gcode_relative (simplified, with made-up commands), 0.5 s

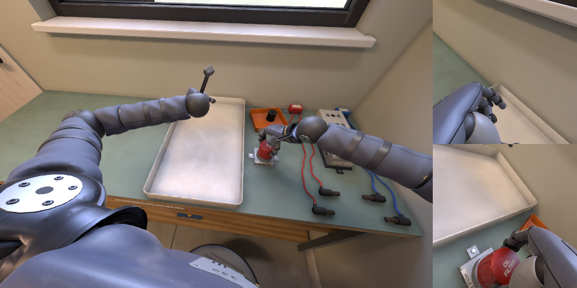R 557 24 73, 0 0 -100, 68 73 0, 50, tips 15 14 124, 23 79 125, 6 79 125, -9 41 57, -21 40 52. L 620 328 170, 77 -14 -62, -18 -98 0, 40, tips 15 -9 125, 15 -84 125, 6 -44 74, -10 -40 66, -21 -40 59. Base. Head 26 51. Camera 118 34 578, 56 28 -78, 44 -90 0

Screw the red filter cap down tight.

T1 G91 G1 X0.1 Y0.1 Z0.8 A0.1 B0.2 C-33.9 S35.5
T1 M100 (ring) -0.9 0.8 -0.6
T1 M100 (little) -0.3 1.0 -1.0
T2 G91 G1 X0.0 Y0.0 Z0.0 A0.0 B0.0 C0.0 S39.2
